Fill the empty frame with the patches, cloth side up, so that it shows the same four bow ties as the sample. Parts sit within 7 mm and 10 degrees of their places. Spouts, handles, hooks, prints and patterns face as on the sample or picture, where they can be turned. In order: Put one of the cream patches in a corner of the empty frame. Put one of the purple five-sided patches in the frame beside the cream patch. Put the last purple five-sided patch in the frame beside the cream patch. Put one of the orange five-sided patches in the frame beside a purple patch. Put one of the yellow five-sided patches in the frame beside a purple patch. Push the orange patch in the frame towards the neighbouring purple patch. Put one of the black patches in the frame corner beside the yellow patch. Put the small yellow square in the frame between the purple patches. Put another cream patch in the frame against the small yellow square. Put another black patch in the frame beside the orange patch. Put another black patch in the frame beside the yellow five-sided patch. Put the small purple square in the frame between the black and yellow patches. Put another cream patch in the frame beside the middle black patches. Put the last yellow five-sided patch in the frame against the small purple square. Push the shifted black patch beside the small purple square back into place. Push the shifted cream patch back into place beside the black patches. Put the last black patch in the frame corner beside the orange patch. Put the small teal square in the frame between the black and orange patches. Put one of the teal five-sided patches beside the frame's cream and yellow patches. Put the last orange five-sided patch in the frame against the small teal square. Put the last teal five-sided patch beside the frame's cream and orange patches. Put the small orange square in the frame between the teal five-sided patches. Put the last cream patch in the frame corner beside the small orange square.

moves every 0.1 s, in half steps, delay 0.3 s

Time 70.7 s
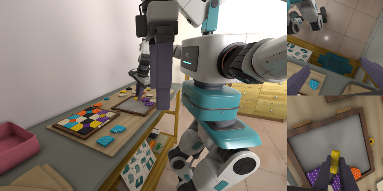C520 R494583446476594525436465568019e512495500 L510532324500600500503500400128e550498270

R509510494501486498500
hold
hold
hold
R500524497
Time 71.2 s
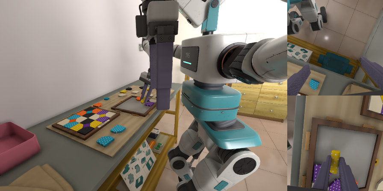C520 R500584442468593517417464543019e512495500 L510532324500600500503500400128e550498270

R501548496498502499500
R507540493492502487500
R512518494486500475500
R505508496482500467500
R496508502483500468500e529514545
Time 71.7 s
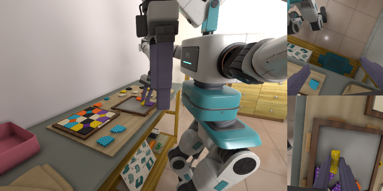C520 R501591441472595515416468545019e510500500 L510532324500600500503500400128e550498270

R495510504488500482500e519508526
R497510500495500494500
hold
R500498500500500500540
R500498500500500500540
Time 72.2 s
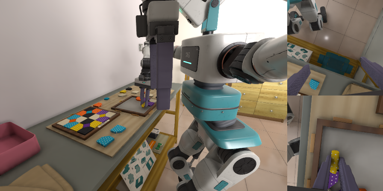C520 R501593441492600504412491547019e516502509 L510533324500600500503500400128e550498270

R500500500500500500540
R500500500500500500540
R500500500500500500528
hold
hold
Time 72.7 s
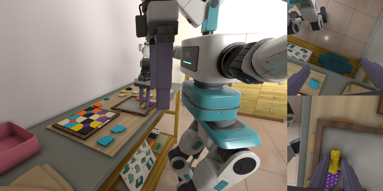C520 R501592441492600504412491547051e516502509 L510532324500600500503500400128e550498270

hold
hold
hold
R500498500498500499500
R504488498496500492500
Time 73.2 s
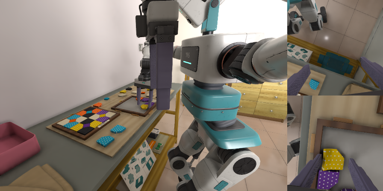C520 R501592441492600504412491547068e516502509 L510532324500600500503500400128e550498270

R507478497492500484500
R504484498494500488500
hold
hold
hold
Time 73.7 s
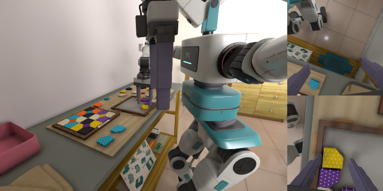C520 R502589441499600500412499547068e518502512 L510532324500600500503500400128e550498270

R479496512506500509500
R457494523510500517500
R458504522510500517500
R470516518508500513500
R486518510
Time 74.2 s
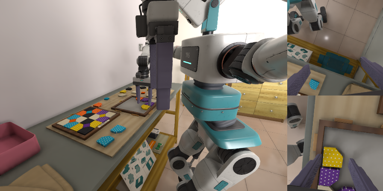C520 R497589443493600503412492547068e518501511 L510532324500600500503500400128e550498270

R496512502
R503506502502502501500
R509502504502506501500
R513502506500506500500
R511502505500504500500
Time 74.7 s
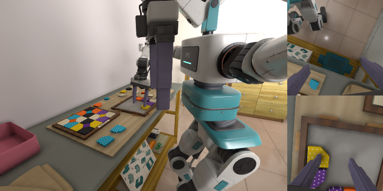C520 R493592445487599507413486547068e517502511 L510532324500600500503500400128e550498270

R508500503
R504496501
R504490498500500497500
R506484495496500495500
R514484490494500491500
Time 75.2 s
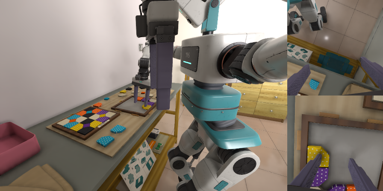C520 R495591446487599508415485550068e518502511 L510532324500600500503500400128e550498270

R521486488494500491500e504490501
R516492492496500495500
hold
hold
hold
